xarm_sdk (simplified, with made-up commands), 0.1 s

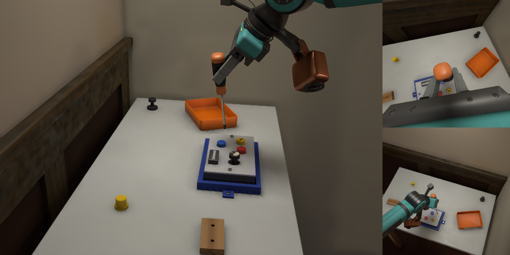R 766 -72 206, 59 -3 -81, 20 -96 18, 30. Camera 498 747 470, 34 -84 -42, -92 -39 3
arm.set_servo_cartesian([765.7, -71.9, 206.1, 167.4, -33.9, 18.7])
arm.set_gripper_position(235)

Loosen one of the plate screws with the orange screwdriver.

arm.set_servo_cartesian([748.6, -105.3, 208.4, 175.2, -39.0, 6.1])
arm.set_gripper_position(1)
